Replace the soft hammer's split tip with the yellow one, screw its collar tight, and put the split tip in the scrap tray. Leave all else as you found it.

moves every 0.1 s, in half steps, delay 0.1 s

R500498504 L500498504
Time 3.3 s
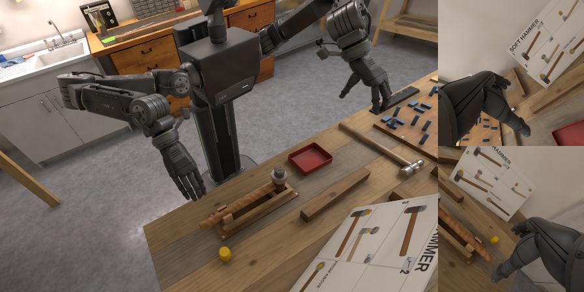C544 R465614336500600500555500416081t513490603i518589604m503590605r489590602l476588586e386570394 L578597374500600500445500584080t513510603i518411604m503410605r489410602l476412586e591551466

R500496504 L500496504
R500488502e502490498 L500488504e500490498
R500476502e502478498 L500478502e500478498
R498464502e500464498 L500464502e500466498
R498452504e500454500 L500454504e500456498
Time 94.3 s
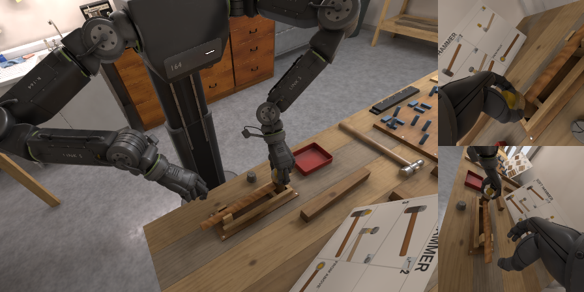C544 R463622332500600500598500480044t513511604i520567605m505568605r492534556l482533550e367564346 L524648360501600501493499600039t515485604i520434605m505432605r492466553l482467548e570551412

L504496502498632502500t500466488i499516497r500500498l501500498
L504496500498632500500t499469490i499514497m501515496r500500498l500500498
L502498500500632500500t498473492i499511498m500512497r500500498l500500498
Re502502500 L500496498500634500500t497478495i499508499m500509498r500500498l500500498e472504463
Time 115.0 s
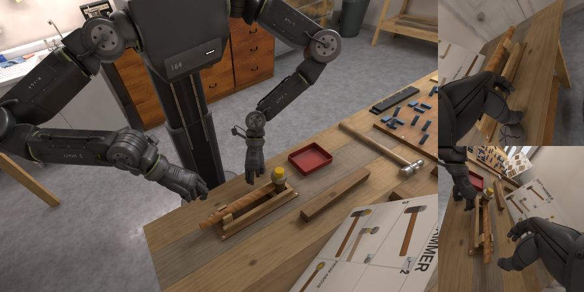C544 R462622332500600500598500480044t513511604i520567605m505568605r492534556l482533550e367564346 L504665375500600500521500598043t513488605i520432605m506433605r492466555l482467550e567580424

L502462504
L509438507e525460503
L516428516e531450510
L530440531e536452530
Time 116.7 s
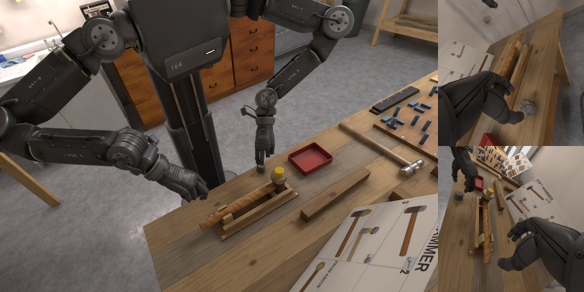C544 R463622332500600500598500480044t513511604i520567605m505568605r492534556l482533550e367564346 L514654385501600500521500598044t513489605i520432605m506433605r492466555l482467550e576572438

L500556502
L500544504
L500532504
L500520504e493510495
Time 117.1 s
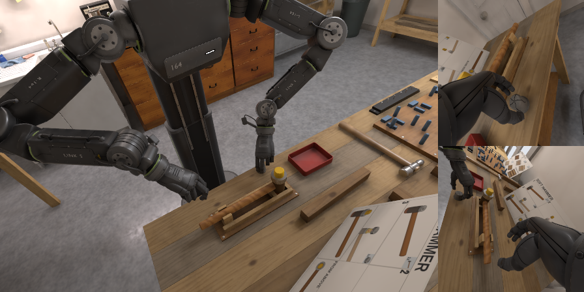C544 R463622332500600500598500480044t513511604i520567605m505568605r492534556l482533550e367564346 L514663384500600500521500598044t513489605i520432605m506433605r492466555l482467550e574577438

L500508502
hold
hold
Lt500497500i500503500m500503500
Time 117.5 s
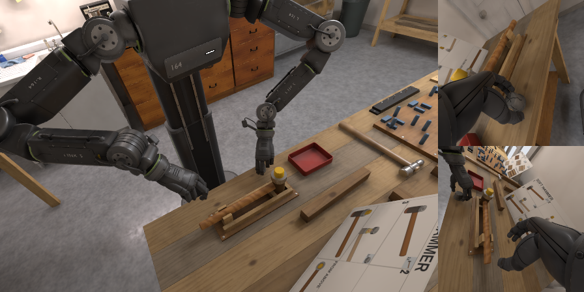C544 R463622332500600500598500480044t513511604i520567605m505568605r492534556l482533550e367564346 L514665385500600500521500598044t513489605i520432605m506433605r492466555l482467550e573578438

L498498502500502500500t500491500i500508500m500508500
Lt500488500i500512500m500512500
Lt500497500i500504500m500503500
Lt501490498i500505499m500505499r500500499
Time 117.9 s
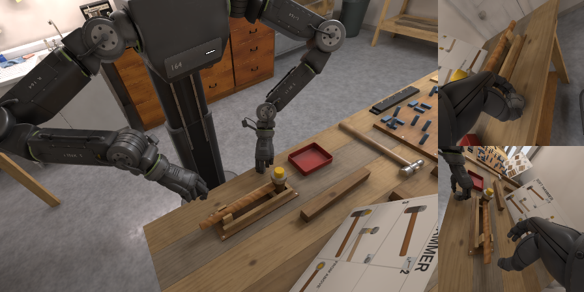C544 R463622332500600500598500480044t513511604i520567605m505568605r492534556l482533550e367564346 L514665385500600500522500598027t513481605i520441606m506441605r492466555l482467550e573578437

Lt502477492i499510497m499510496r500500498l500500498
L500500502500498500500t504466485i498517494m499516493
L500496502i498517494m499517493r500500498l501500498
L500484502t503468486i498519494m499518493r500500498l501499498
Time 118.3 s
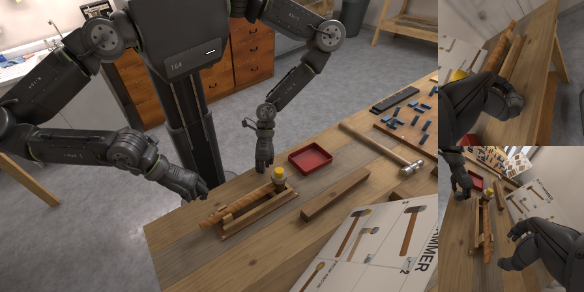C544 R463622332500600500598500480044t513511604i520567605m505568605r492534556l482533550e367564346 L514665385500600500522500598023t513477604i519441605m505441605r492466553l482467548e573578437

L500466502r500500498
L500442502t503469486m500517493r500500498l500500498
L502420502498498500500t502470487i498517495m501515494r500500498l500500498e523452503
L508402503498488500500t502472489i498515496m501514495r500500498e525446511
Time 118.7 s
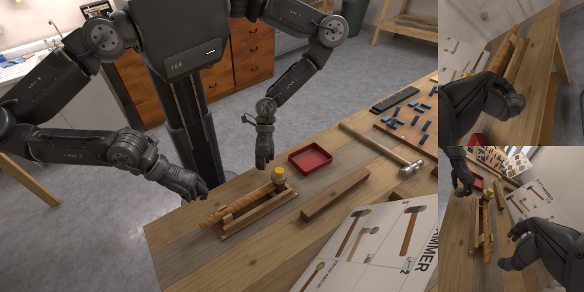C544 R463622332500600500598500480044t513511604i520567605m505568605r492534556l482533550e367564346 L514658385500600500521500598023t513478604i520442605m504442605r492466551l482466546e575575438

L523396505500476500500t501474490i499514496m500513495r500500498l500500498e527444523
L555420510500466502500t501476491i499513496m500513495r500499498e526450547
L588454514500460502500t501478492m500512495l500499499
L612482515500458500500t501479493i498512497m500511496l500499499
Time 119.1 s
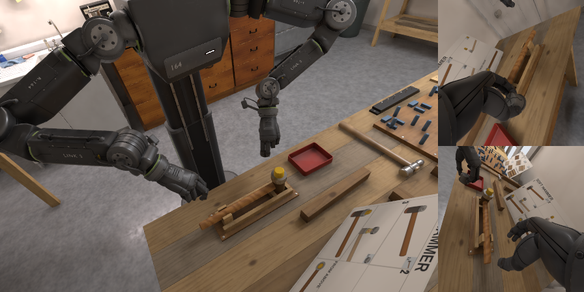C544 R462622332500600500598500480044t513511604i520567605m505568605r492534556l482533550e367564346 L520642385500600499507501600023t513478604i520442605m505442605r492466549l482466544e580566442

L621496516500458500500t501479493i498511497r500499499
L621512516500458500500e507474564
L619526516500458500500e502484552
L606536514500464498500t502479493i499510497r499499499
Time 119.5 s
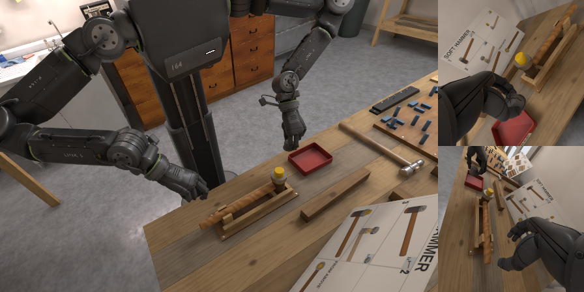C544 R463622332500600500598500480044t513511604i520567605m505568605r492534556l482533550e367564346 L541643388499600499481501598024t512479604i520442605m506442605r492465548l482465543e582560456

L594544513500470498500
L576542511500480498500
L555536510
L533522506
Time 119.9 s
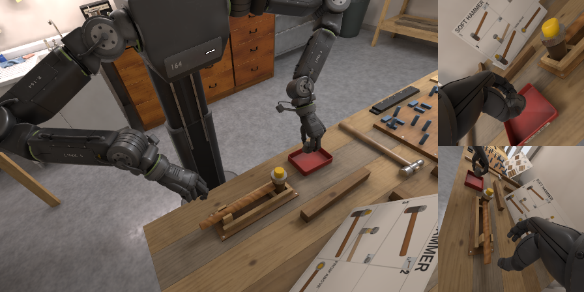C544 R463622332500600500598500480044t513511604i520567605m505568605r492534556l482533550e367564346 L557650390500600499465500594023t512479604i520442605m506442605r491464547l482465543e582560462

hold
hold
hold
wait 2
Lt503478493i498511497
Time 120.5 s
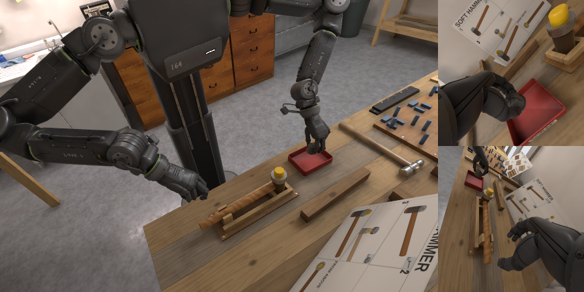C544 R463622332500600500598500480044t513511604i520567605m505568605r492534556l482533550e367564346 L560652390500600499464501593023t512479604i520442605m506442605r491464547l482465543e582561463

hold
hold
hold
L498522502
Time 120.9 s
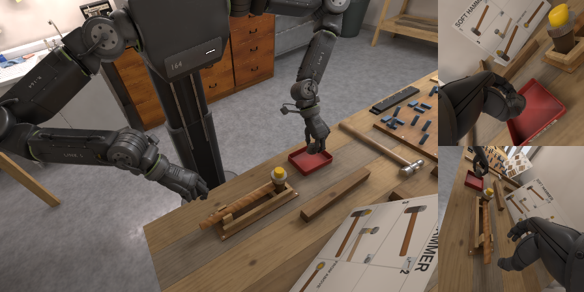C544 R463622332500600500598500480044t513511604i520567605m505568605r492534556l482533550e367564346 L560652390500600499464501593024t513479604i520442605m506442605r491464547l482465543e582561463

L498544502
L498554500
L500548500
L500536502e496520480
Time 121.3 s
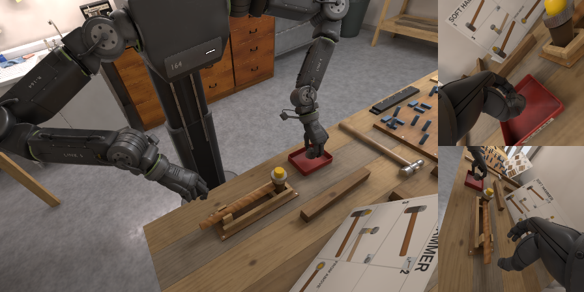C544 R463622332500600500598500480044t513511604i520567605m505568605r492534556l482533550e367564346 L560659390500600499464501593024t513479604i520442605m506442605r491464547l482465543e581564461

L498526502
L498516502
hold
hold
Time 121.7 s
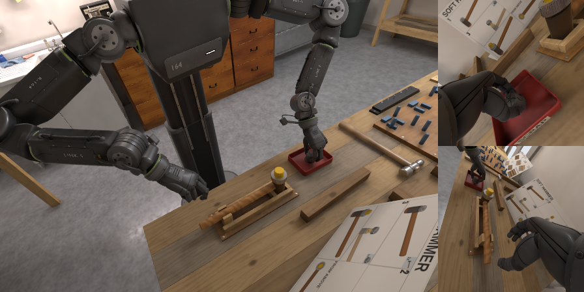C544 R463622332500600500598500480044t513511604i520567605m505568605r492534556l482533550e367564346 L560664390500600499464501593024t513479604i520442605m506442605r491464547l482465543e580567458

hold
L500498500500502500500t501483495i499509498m499509497
Lt500494499i500503499m500503499
L500498502500504500500t500501500i500499500m500499500
Lt500501500
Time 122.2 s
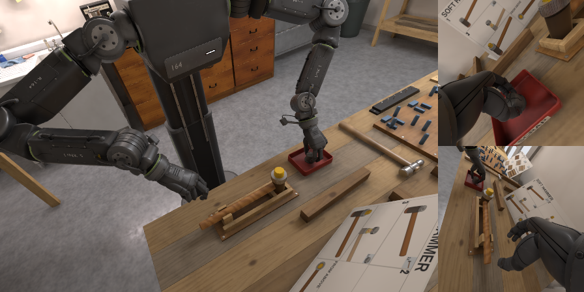C544 R463622332500600500598500480044t513511604i520567605m505568605r492534556l482533550e367564346 L560664390500600499465501594025t513480604i520442605m505442605r491464547l482465543e580567458

Lt500501500i500498500m500498500
L498498500500498500500t500502500i500498500m500498500
L498498500t500506500i500494500m500494500r500501501l500500501
L498494500t500511500i500489500m500489500l501502502
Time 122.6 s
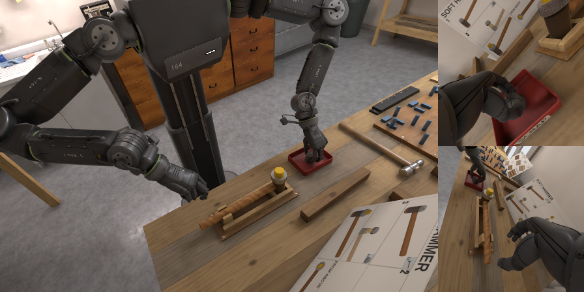C544 R463622332500600500598500480044t513511604i520567605m505568605r492534556l482533550e367564346 L560664390500600499465500594030t513482605i520439605m506439605r491464547l482465543e580567458

L500482502500498500500t500512500i500488500m500488500r500502505l500502504
L500464502i500492500m500492500r500501504l500501503
L498442504t500504500l500500502
L497426508r500500502l501500501
